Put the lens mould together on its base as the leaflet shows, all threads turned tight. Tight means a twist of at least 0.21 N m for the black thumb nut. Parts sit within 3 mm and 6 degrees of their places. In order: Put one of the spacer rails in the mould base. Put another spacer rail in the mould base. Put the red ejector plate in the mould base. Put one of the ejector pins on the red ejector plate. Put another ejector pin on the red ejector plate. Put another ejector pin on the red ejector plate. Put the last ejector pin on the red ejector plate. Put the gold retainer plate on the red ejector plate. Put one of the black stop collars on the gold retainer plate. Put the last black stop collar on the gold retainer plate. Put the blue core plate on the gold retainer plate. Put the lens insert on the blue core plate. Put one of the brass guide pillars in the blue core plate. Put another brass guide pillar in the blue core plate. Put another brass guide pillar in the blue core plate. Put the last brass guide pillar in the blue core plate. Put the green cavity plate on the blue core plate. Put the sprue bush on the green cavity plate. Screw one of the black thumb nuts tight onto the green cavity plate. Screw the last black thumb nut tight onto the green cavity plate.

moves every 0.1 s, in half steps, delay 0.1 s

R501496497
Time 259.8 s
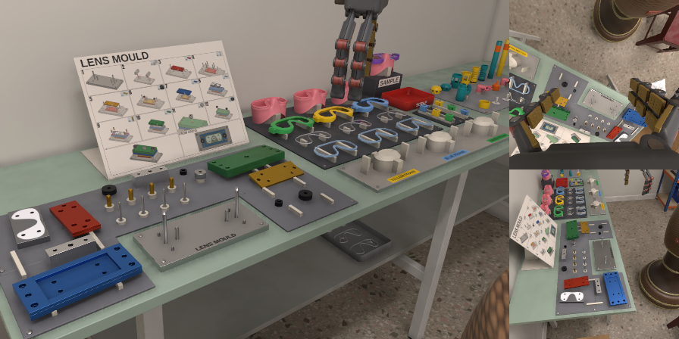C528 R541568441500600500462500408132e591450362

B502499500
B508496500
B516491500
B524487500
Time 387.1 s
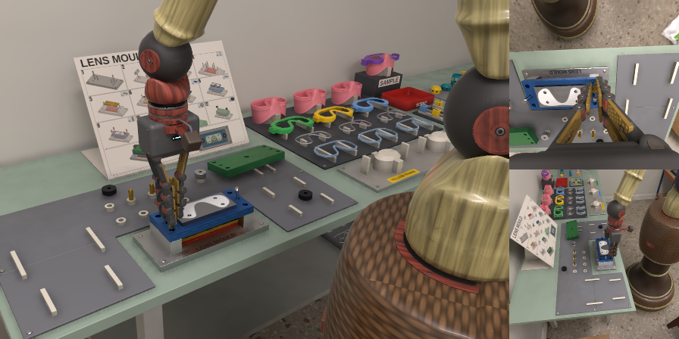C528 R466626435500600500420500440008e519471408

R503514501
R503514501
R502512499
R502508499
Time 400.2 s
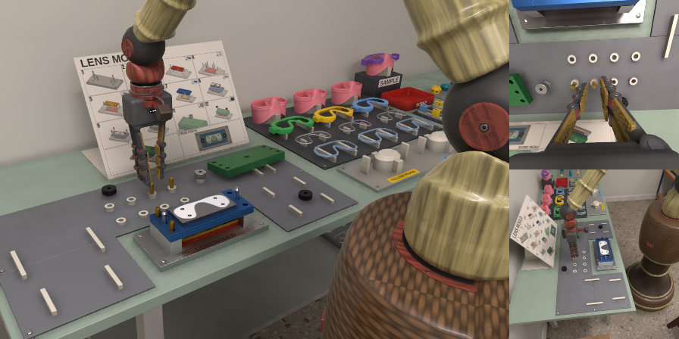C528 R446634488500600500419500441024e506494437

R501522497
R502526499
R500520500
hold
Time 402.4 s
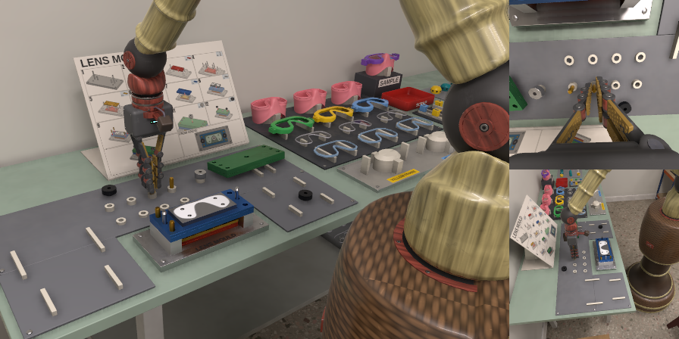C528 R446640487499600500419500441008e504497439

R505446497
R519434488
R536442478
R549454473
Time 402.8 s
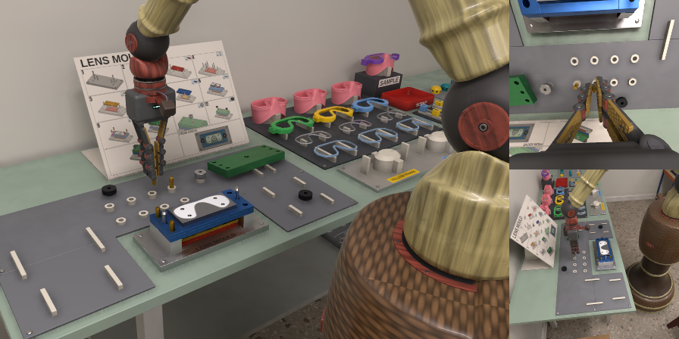C528 R449630486499600501419499441008e508491436

R558468469
R562474467
R562474467
R564474466
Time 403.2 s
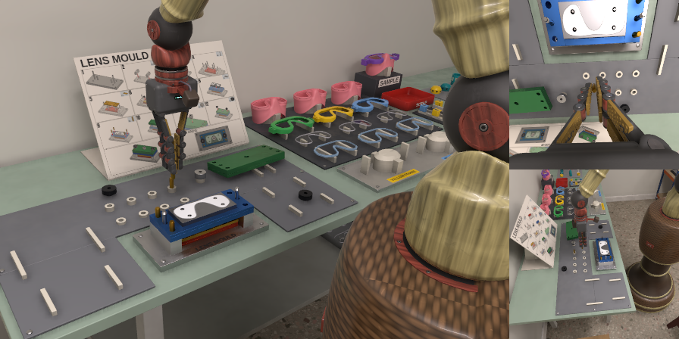C528 R462623480499600501419499441008e517481430

R564474466
R562474467
R562476467
R562474467
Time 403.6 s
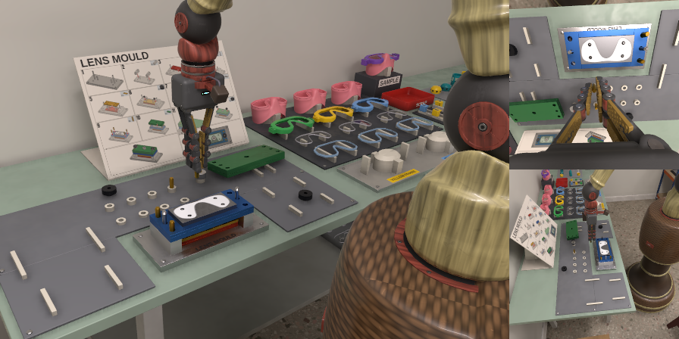C528 R475619473499600501419499441008e526472425

R564474466
R563476464
R564480466
R562490467
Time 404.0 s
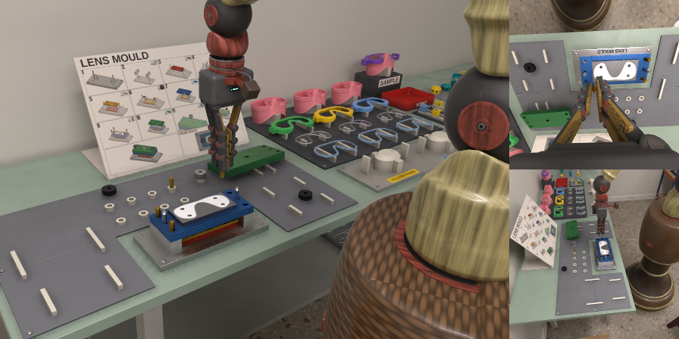C528 R489614465499600501419499441008e536465418

R558504469
R539530479
R518552491
R505554497
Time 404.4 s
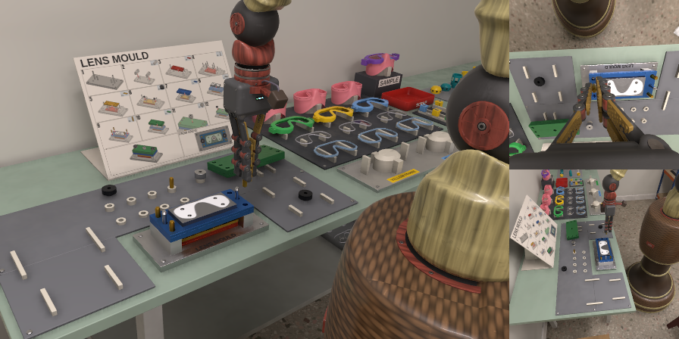C528 R499618460499600500419499441008e541463415

R502538499
R503516496
R503502496
hold
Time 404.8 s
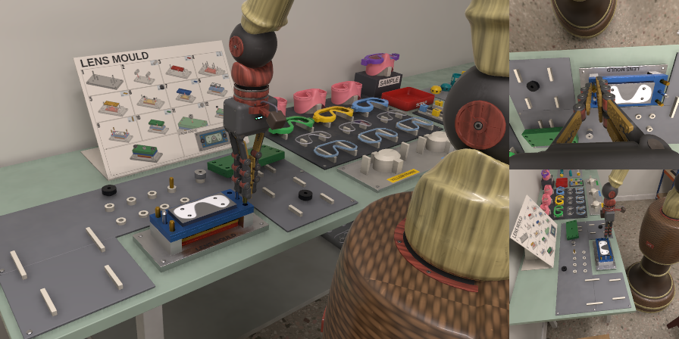C528 R499626460499600500419500441008e537467419

hold
R502504499
R502510499
R502514499
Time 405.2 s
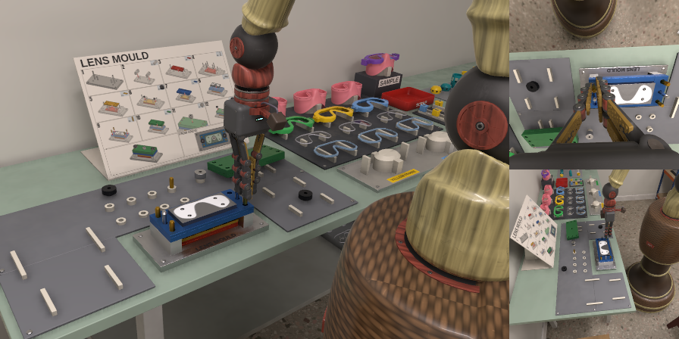C528 R499627460499600500419500441008e537468420

R502512499
R502512499
R502510499
R501506497
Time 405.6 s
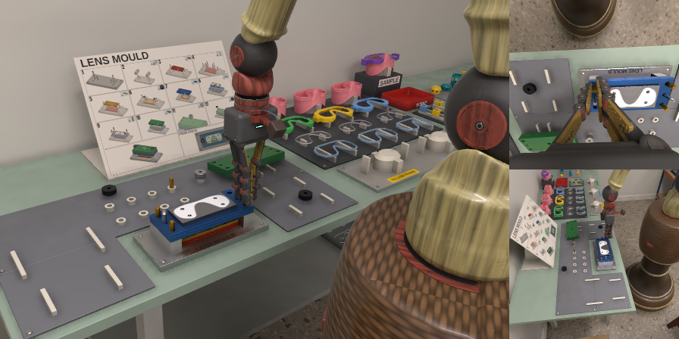C528 R499630460499600500419500441008e535470422

hold
R501498497
hold
R502498499500500500512
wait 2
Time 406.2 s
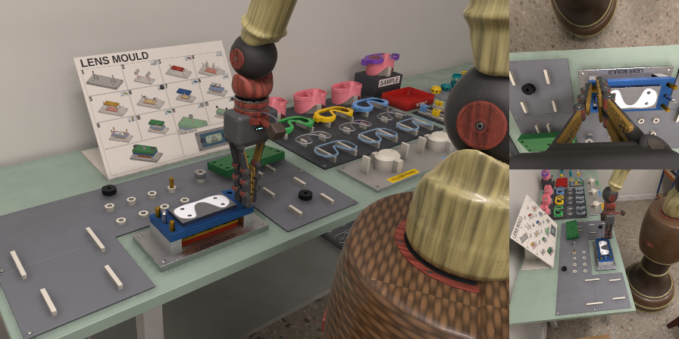C528 R499631460499600500419500441008e534470422

hold
hold
hold
hold
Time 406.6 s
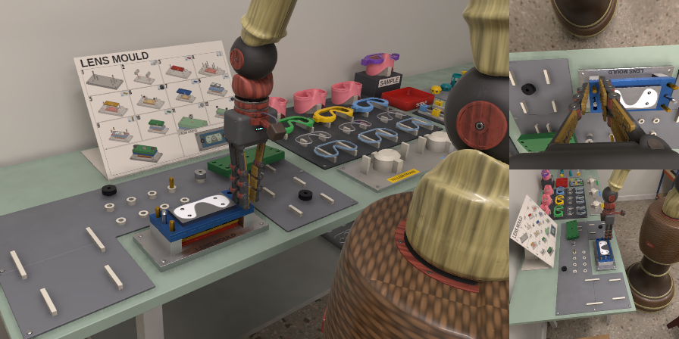C528 R499631460499600500419500441020e534470422

hold
R498472501
R490452507500500500504
R467460528
R442486549
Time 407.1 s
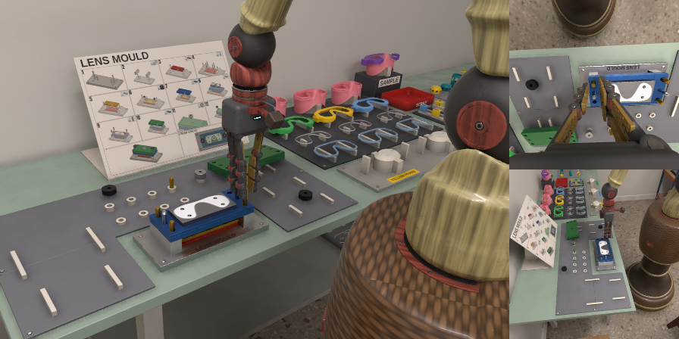C528 R497625462499600501419500441020e536468420

R426504562
R426510562
R429512560
R431514559
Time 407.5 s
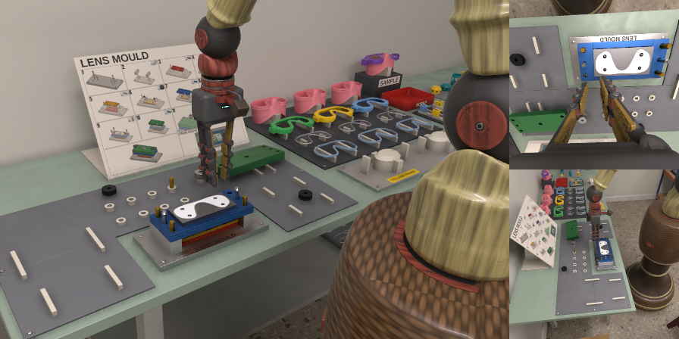C528 R481626475500600500419500441024e528474427

R431516559
R428516558
R428516558
R434516555
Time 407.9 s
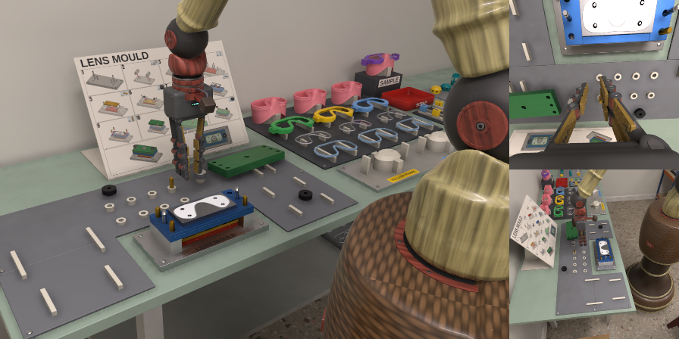C528 R466630488500600500419500441024e518484436

R446516545
R463514529
R482506513
R496500502
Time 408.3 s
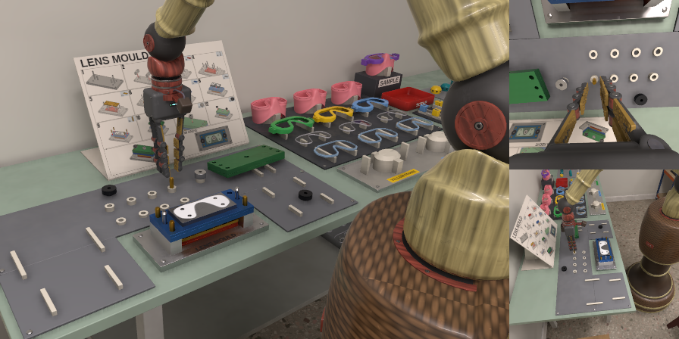C528 R455634497500600500419500441024e511494442

hold
hold
R502510499
R502522499
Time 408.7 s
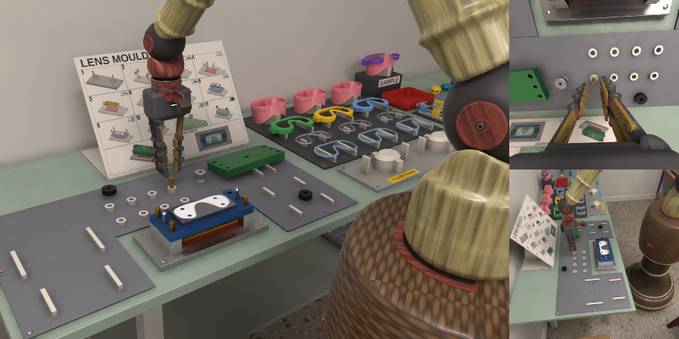C528 R455635497499600500419500441025e511494442

R501526497
R499518498
R501508497
hold
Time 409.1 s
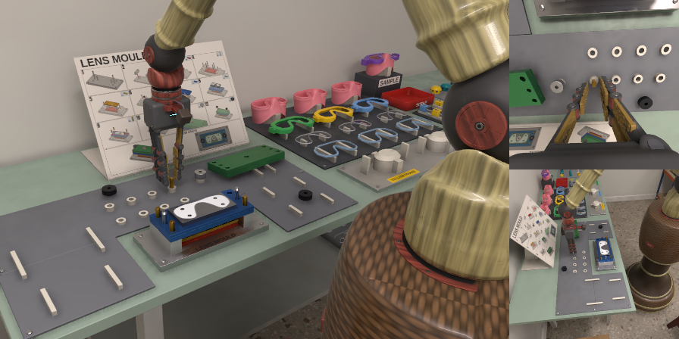C528 R455640498500600500419500441024e509498444

hold
R503496496500500500476
hold
hold
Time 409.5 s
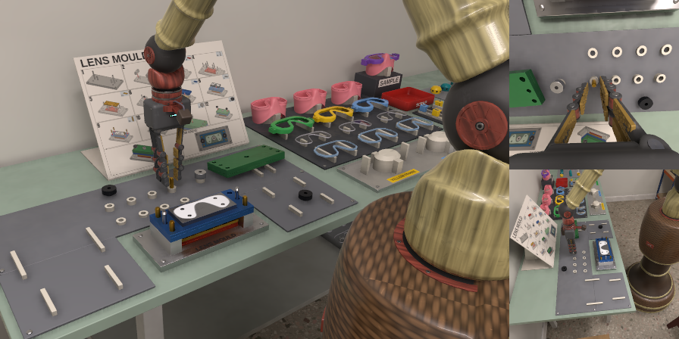C528 R455640497499600500419500441025e509498444

hold
hold
hold
hold
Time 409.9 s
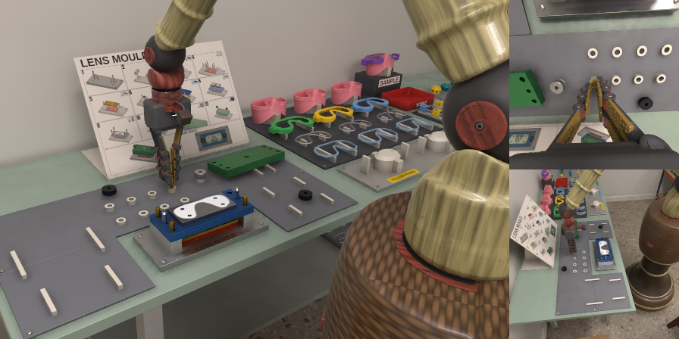C528 R455640497500600500419500441009e509498444

hold
hold
hold
hold
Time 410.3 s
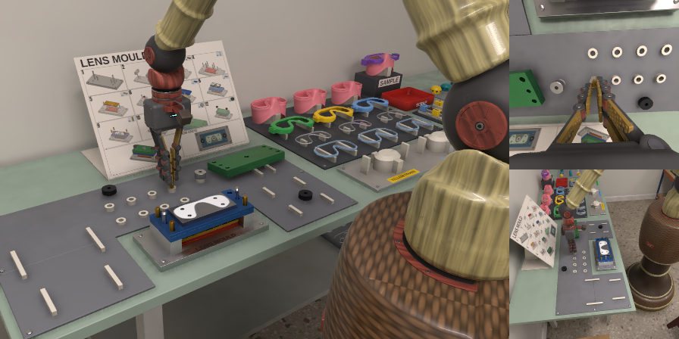C528 R455640497500600500419500441008e509498444

hold
R501470497
R504446496
R520434486
R537444475
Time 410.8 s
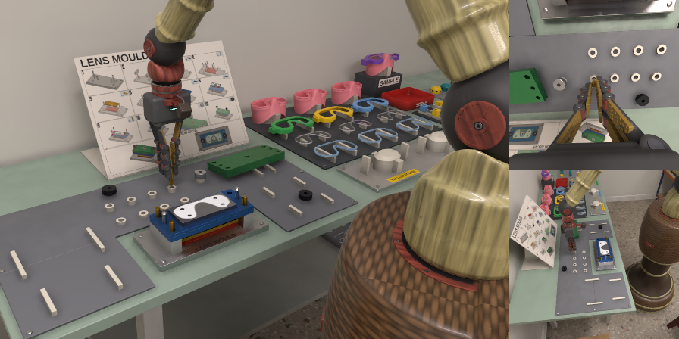C528 R455635497499600500419500441008e511494442

R547456465
R554468460
R557474458
R559476457
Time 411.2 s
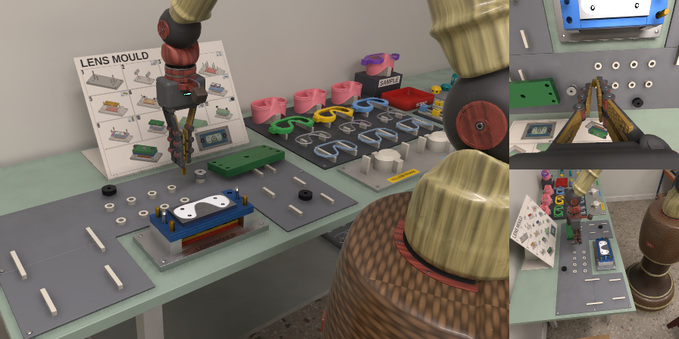C528 R464626491499600501419499441008e518483436

R559474457
R559476457
R558476460
R558480460
